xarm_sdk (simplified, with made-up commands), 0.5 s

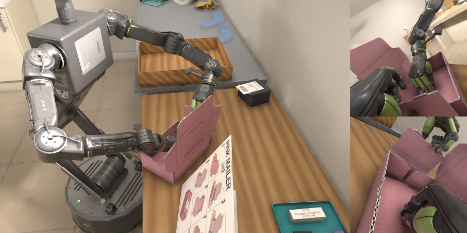R 521 -113 795, 12 19 -97, 52 82 23, 0, tips 17 50 122, 23 55 126, 7 48 123, -13 51 122, -28 53 109. L 550 11 899, 1 -44 -90, -2 90 -44, 30, tips 16 -16 107, 16 -78 108, 6 -44 74, -10 -41 66, -21 -39 60. Base. Camera 855 -857 1639, -33 71 -62, 92 39 -3
right.set_servo_cartesian([520.9, -113.3, 795.4, 167.0, 0.0, 147.5])
right.set_gripper_position(0)
right.move_thumb(17.4, 49.5, 122.0)
right.move_index(22.8, 54.5, 125.7)
right.move_middle(7.1, 47.5, 123.2)
right.move_ring(-12.8, 51.0, 122.0)
right.move_little(-27.7, 52.9, 108.9)
left.set_servo_cartesian([550.0, 10.9, 899.4, -154.1, -0.3, -178.7])
left.set_gripper_position(267)
left.move_thumb(16.3, -15.5, 107.1)
left.move_index(15.9, -77.7, 107.8)
left.move_middle(6.4, -43.6, 74.1)
left.move_ring(-9.7, -40.5, 65.8)
left.move_little(-21.4, -39.1, 59.8)
base.move(0.0, 0.0, 0.0)

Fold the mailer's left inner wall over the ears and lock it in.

right.set_servo_cartesian([516.0, -117.4, 787.0, 168.0, -0.3, 147.7])
right.move_thumb(20.2, 81.6, 101.8)
right.move_index(19.1, 32.3, 114.7)
right.move_middle(5.3, 39.4, 119.2)
right.move_ring(-12.8, 51.4, 122.0)
right.move_little(-27.8, 53.6, 108.9)
left.set_servo_cartesian([552.6, -5.6, 942.8, -154.6, -0.3, -182.3])
left.set_gripper_position(257)
left.move_thumb(15.4, -16.3, 106.1)
left.move_index(16.1, -78.3, 107.8)
left.move_middle(5.7, -43.7, 74.5)
left.move_ring(-9.7, -39.9, 65.2)
left.move_little(-21.3, -39.1, 59.9)
